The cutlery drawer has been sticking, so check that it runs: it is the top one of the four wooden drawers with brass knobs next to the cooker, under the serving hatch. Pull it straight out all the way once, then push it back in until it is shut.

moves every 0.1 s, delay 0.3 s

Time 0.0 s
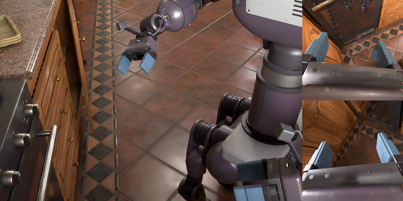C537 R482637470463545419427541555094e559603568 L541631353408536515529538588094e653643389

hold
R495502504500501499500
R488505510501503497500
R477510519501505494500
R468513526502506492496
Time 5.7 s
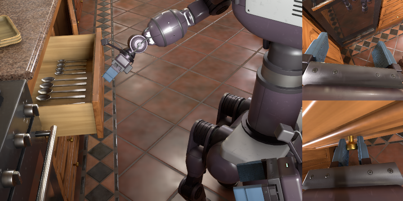C537 R456676517433562459490548587022e562612561 L540631353408536515529538587094e653643389

R561502505
R555503504
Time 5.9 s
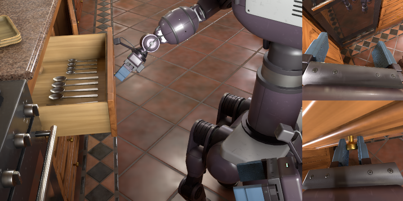C537 R468676518433561459490548587022e571606563 L541631353408536515529538588094e653643389

R547503503
R537503502
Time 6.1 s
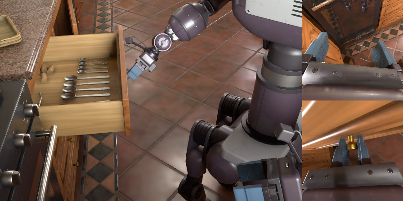C537 R479676520432561459490548587022e577598565 L541630353408536515529538587094e653643389

R529503501e497482509
R521503500e499489505
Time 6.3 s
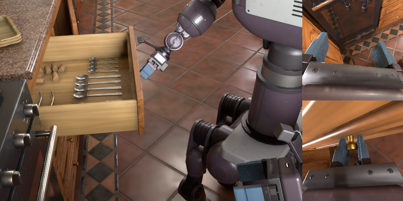C537 R490676521432561459491548587022e578589570 L541631353408536515529538588094e653643389

R517503500e501493502
R515503500e501495501
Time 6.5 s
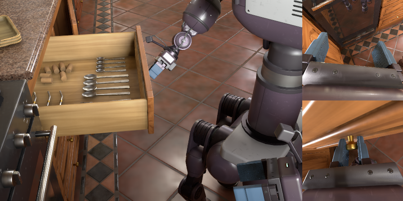C537 R498675522432561459491548587022e577583573 L541631353408536515529538587094e653643389

R514503500e501495501
R510503499e502498500
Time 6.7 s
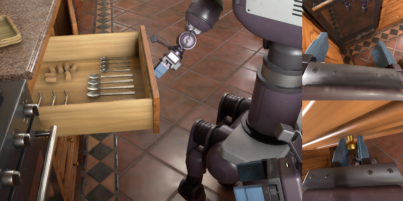C537 R501675522432561459491548587022e576580575 L541630353408535515529539587094e653643389

R507503499e501499500
Re501499500
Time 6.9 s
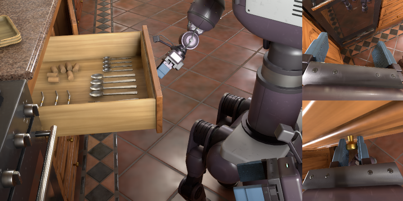C537 R504675523432561459491548587022e576579575 L541631353408536515529538588094e653643389

hold
hold
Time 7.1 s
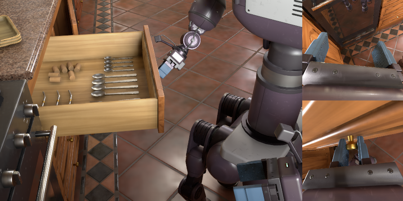C537 R505675523432561459490548587022e576578575 L541631353408536515529538588094e653643389

R498503498
R489503497
R473503496
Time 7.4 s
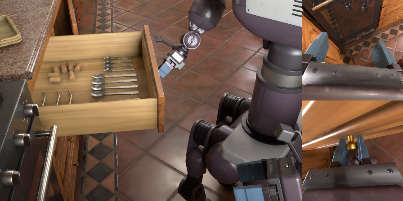C537 R505675523432561459490548587022e576578575 L541631353408536515529538588094e653643389

R458503494
R447503493
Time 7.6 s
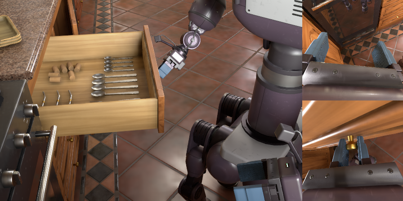C537 R505675523433562459491548587022e576578575 L541631353408535515529538588094e653643389

R442502493e501552473
R439502493e488552475
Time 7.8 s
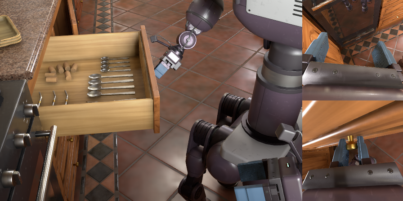C537 R499675522433562459491548587022e577580574 L541630353408535515529538588094e653643389

R437502493
R438502493
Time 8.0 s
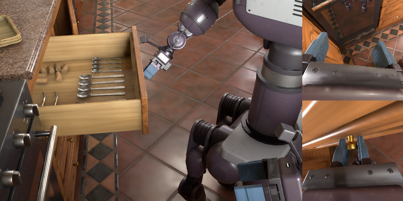C537 R489676521434562459491548587022e579589570 L541630353408535515529539587094e653643389

R438502493
R438501493
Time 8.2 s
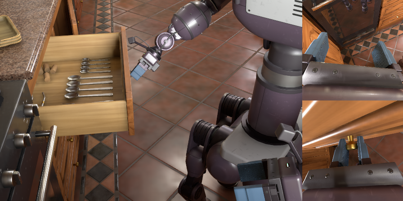C537 R477676519434562459491548587022e577599565 L541630353408535515529538587094e653643389

R438501494
R437501494
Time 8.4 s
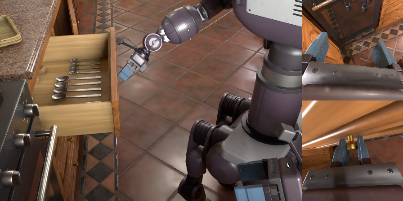C537 R465676518434562459491548587022e572607561 L541630353408535515529538588094e653643389

R437501494e443514495
R438501494e442510494
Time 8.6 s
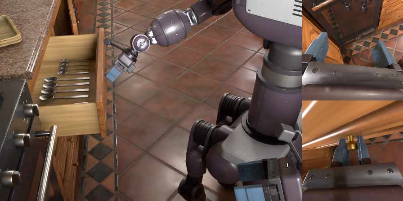C537 R453676517434562459491548587022e563613559 L541631353408535515529538588094e653643389

R439501494e444507492
R445501494e449505490
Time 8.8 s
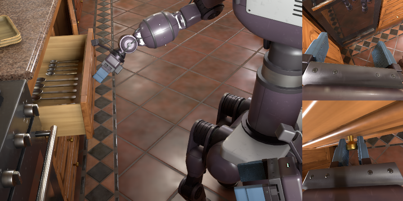C537 R441676516434562459491548587022e552617558 L541630353408535515529538588094e653643389

R453500495500500501500e457503490
R464500497e467501492
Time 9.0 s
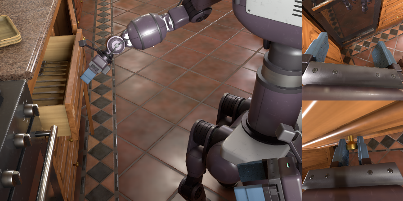C537 R429676514434562458491548587022e541619557 L541630353408535515529538588094e653643389

R473500497
R480500498
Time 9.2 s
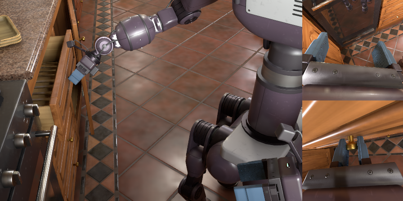C537 R419676513434562458491549587022e531620555 L541630353408535515529539587094e653643389

R484500498
R486500499
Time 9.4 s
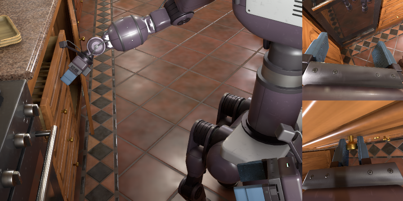C537 R412676512434562458491549587022e524621553 L541631353408535515529538588094e653643389

R487500499
R491500499
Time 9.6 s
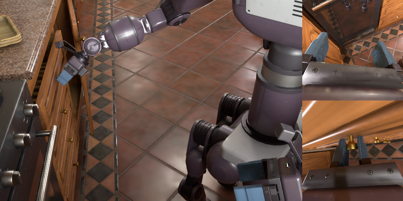C537 R409676512434562458491549587022e520621552 L541630353408535515529538588094e653643389

hold
hold
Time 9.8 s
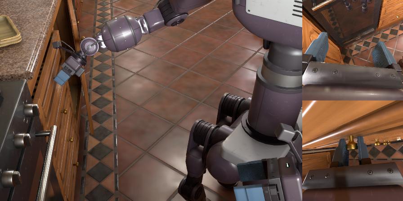C537 R407676512434562458491549587022e518621552 L541630353408535515529538587094e653643389

R494500500500501501519
hold
hold
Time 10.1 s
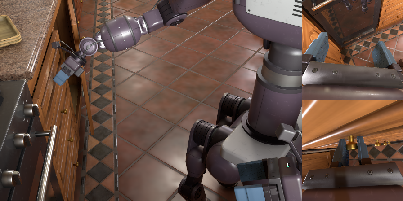C537 R407676512434562458491549587022e517621551 L541630353408535515529538587094e653643389

R494500500500500500500
hold
hold
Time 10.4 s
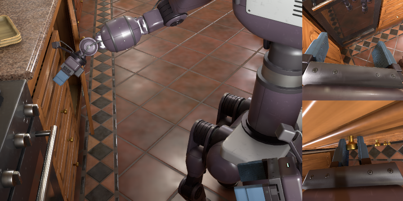C537 R407676512433562458491549587022e517621551 L541630353408535515529538588094e653643389

R498499503500500501517
R506495505
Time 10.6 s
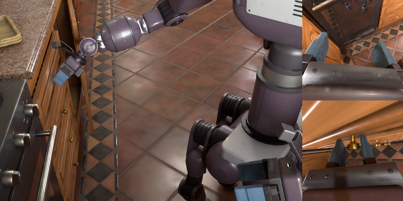C537 R407675511433562458491549587039e517621551 L541630353408535515529539588094e653643389

R519490510500500500515
R533483513
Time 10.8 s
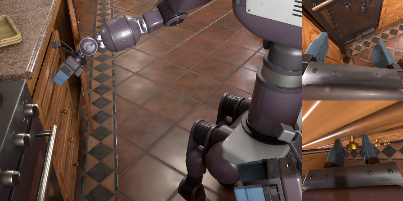C537 R407676512434562458491549587039e517621551 L541631353408535515529538588094e653643389

R541479516500500500514
R544478517
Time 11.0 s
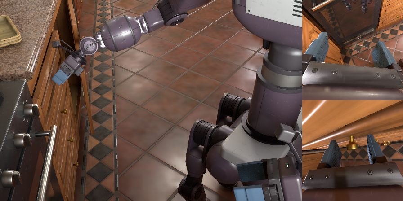C537 R407675513433562458491549587057e518620552 L540631353408536515529538588094e653643389

R542479516500500500508
R536481513
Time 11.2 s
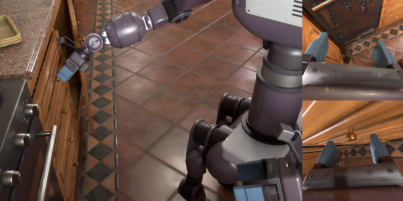C537 R413672515433562458491549587069e524618556 L541630353408535515529538588094e653643389

R526487510500499500503
R516492507
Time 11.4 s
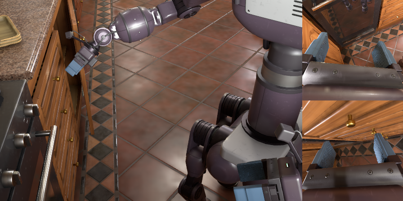C537 R422667519433562459491549587083e533615560 L541631353408536515529538587094e653643389

R508495504
hold
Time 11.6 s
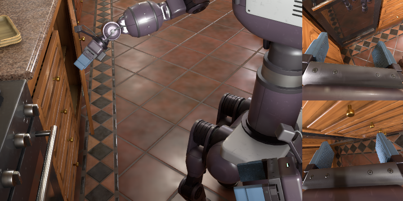C537 R430663521433562459491548587091e541612563 L541630353408535515529538588094e653643389

R501500500
hold
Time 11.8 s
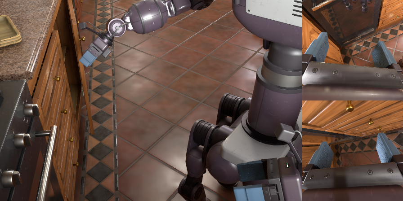C537 R433661523433562458491548587094e544610565 L541631353408535515529538588094e653643389

hold
hold
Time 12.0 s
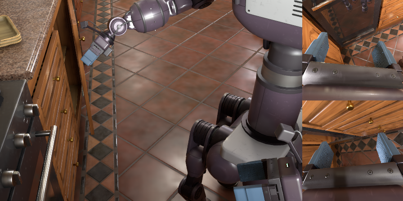C537 R434661524433562458491548587094e545609566 L541631353408536515529538588094e653643389

hold
hold
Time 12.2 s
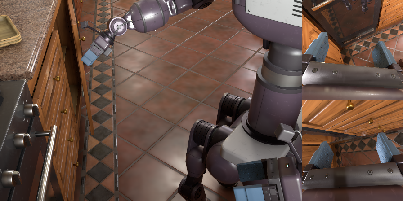C537 R434661523433562458490548587094e545609566 L541631353408536515529538588094e653643389

hold
hold
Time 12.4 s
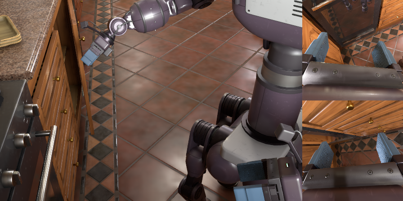C537 R434661523433562458490548587094e545609566 L541631353408536515529538588094e653643389

hold
hold
